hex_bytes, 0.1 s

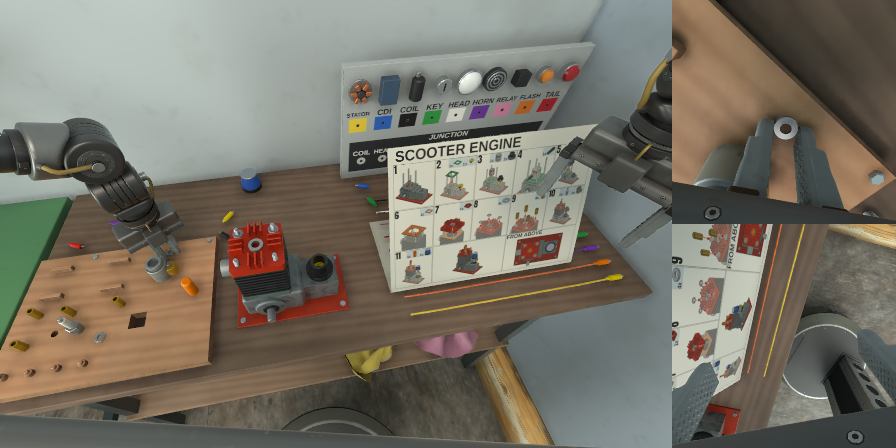R 358 341 287, 0 100 0, 62 0 -79, 110. L -378 596 381, 0 100 0, 76 0 65, 18. Base. Camera 608, 0 79 61, 100 0 0

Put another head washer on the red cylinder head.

8008008008008008000007F98087548048007F3DF8800800800
